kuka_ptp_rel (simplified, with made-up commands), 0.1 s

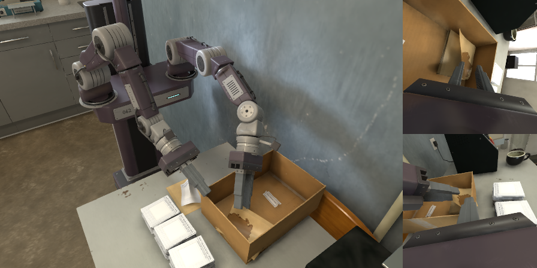R joints -11 46 109 1 -39 -1, 651 -71 121, 89 17 -43, 19 -98 1, 0. L joints -6 71 42 47 36 -10, 725 6 88, 54 -49 -69, 7 -79 61, 30. Torso joints 557. Camera 1072 -340 726, -66 41 -63, 54 84 -1

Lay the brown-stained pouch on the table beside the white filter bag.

L: PTP_REL {A1 -0.08, A2 0.55, A3 -0.88, A4 -0.38, A5 0.18, A6 0.50}
L: GRIP(23.6)
